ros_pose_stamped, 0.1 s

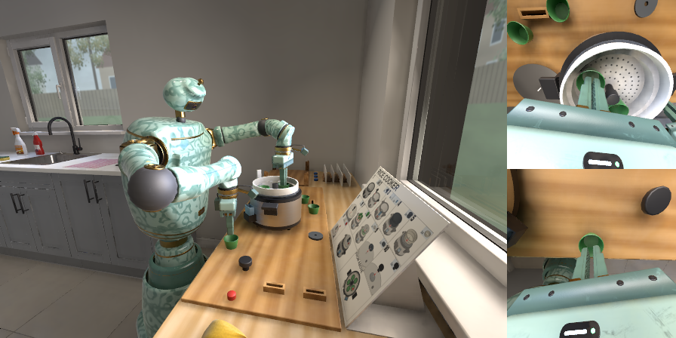R 359 -184 76, 0 -1 -100, 26 -97 1, 9. L 507 72 171, 0 0 -100, -26 -97 0, 4. Base. Camera 615 -840 457, -24 94 -24, 97 24 -3
right_pose: {position: {x: 0.3590, y: -0.1842, z: 0.0756}, orientation: {x: 0.991, y: 0.130, z: 0.002, w: 0.003}}
right_gripper: {position: 0.0086}
left_pose: {position: {x: 0.5069, y: 0.0725, z: 0.1706}, orientation: {x: -0.991, y: 0.130, z: -0.001, w: 0.000}}
left_gripper: {position: 0.0036}
base: {forward: 0.0000, left: 0.0000, turn_left: 0.000}

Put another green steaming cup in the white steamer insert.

right_pose: {position: {x: 0.3589, y: -0.1841, z: 0.0754}, orientation: {x: 0.991, y: 0.130, z: 0.002, w: 0.003}}
right_gripper: {position: 0.0093}
left_pose: {position: {x: 0.5065, y: 0.0734, z: 0.1704}, orientation: {x: -0.991, y: 0.130, z: -0.001, w: 0.000}}
left_gripper: {position: 0.0040}
